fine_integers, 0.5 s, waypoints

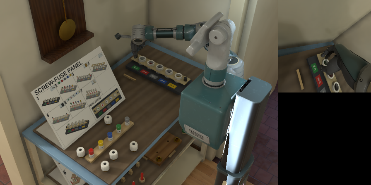R 669 -330 120, 1 1 -100, 65 -76 0, 28, tips 15 25 124, 24 68 125, 6 68 125, -10 40 66, -22 39 60. Base. Camera -354 931 1309, 46 -58 -67, -79 -62 0
66860,-33000,12005,-29453,-10804,-121,2763,1484,2550,12416,2397,6820,12530,645,6804,12498,-993,4025,6615,-2158,3876,5978,0,0,0

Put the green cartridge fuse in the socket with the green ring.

55870,-15965,12085,-26687,-16506,-75,3063,1476,2395,12416,2398,6965,12531,649,7050,12502,-996,4040,6615,-2157,3866,5972,-3,-1,0
